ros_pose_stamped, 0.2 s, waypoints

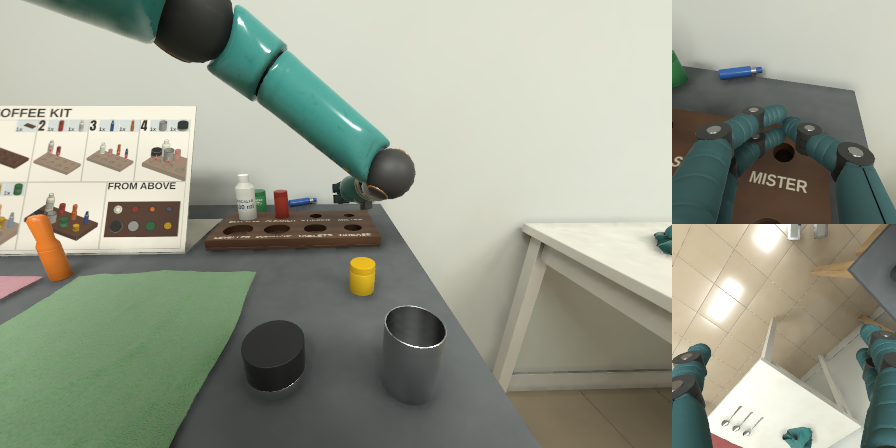R 394 -196 1211, 0 0 -100, 0 100 0, 126, tips 0 -75 146, 12 74 147, -12 74 147. L 611 472 926, 49 79 -37, 85 -53 -1, 0, tips 0 7 145, 12 -6 146, -12 -6 146. Base. Head 46 21. Camera 173 67 1079, 65 67 -35, 72 -70 0
right_pose: {position: {x: 0.3939, y: -0.1956, z: 1.2112}, orientation: {x: 0.000, y: 1.000, z: 0.001, w: 0.001}}
right_gripper: {position: 0.1261}
right_thumb: {thumb_x: 0.0000, thumb_y: -0.0749, thumb_z: 0.1456}
right_index: {index_x: 0.0115, index_y: 0.0736, index_z: 0.1467}
right_middle: {middle_x: -0.0115, middle_y: 0.0736, middle_z: 0.1467}
left_pose: {position: {x: 0.6114, y: 0.4717, z: 0.9260}, orientation: {x: -0.725, y: -0.396, z: -0.490, w: 0.276}}
left_gripper: {position: 0.0000}
left_thumb: {thumb_x: 0.0000, thumb_y: 0.0070, thumb_z: 0.1446}
left_index: {index_x: 0.0115, index_y: -0.0061, index_z: 0.1456}
left_middle: {middle_x: -0.0115, middle_y: -0.0056, middle_z: 0.1460}
base: {forward: 0.0000, left: 0.0000, turn_left: 0.000}
head: {pan: 0.799, tilt: 0.360}

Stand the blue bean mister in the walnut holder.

right_pose: {position: {x: 0.3938, y: -0.1955, z: 1.2111}, orientation: {x: 0.000, y: 1.000, z: 0.001, w: 0.001}}
left_pose: {position: {x: 0.6098, y: 0.4737, z: 0.9470}, orientation: {x: -0.755, y: -0.379, z: -0.473, w: 0.248}}
left_gripper: {position: 0.0099}
left_thumb: {thumb_x: 0.0000, thumb_y: 0.0160, thumb_z: 0.1457}
left_index: {index_x: 0.0115, index_y: -0.0144, index_z: 0.1467}
left_middle: {middle_x: -0.0115, middle_y: -0.0145, middle_z: 0.1471}
